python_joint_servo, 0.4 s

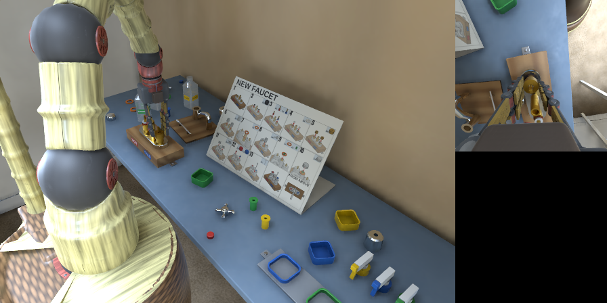R joints -48 24 34 83 0 38 149, 433 448 105, 0 0 -100, -98 19 0, 32. Torso joints 284. Base. Camera -94 -550 809, 52 62 -59, 76 -65 0
arm.servo_j([-0.837, 0.424, 0.591, 1.449, -0.001, 0.670, 2.604])
arm.gripper.move(0.032)
torso.move(0.284)
base.move(0.000, 0.000, 0.000)

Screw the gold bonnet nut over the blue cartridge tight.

arm.servo_j([-0.837, 0.426, 0.589, 1.447, 0.000, 0.673, 2.615])
arm.gripper.move(0.047)
